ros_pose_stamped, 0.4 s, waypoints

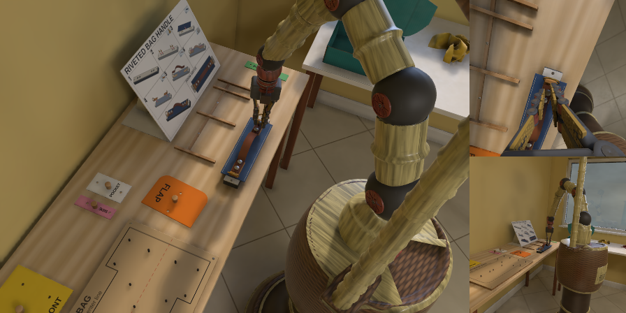R 543 -156 66, 0 0 -100, -72 -69 0, 12. Base. Camera -32 624 1172, 38 -45 -81, -69 -72 7
pose: {position: {x: 0.5430, y: -0.1558, z: 0.0656}, orientation: {x: -0.920, y: 0.393, z: 0.001, w: 0.002}}
gripper: {position: 0.0125}
base: {forward: 0.0000, left: 0.0000, turn_left: 0.000}

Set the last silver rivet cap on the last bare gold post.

pose: {position: {x: 0.5432, y: -0.1560, z: 0.0569}, orientation: {x: -0.918, y: 0.396, z: 0.000, w: 0.001}}
gripper: {position: 0.0070}
base: {forward: 0.0002, left: 0.0001, turn_left: 0.000}
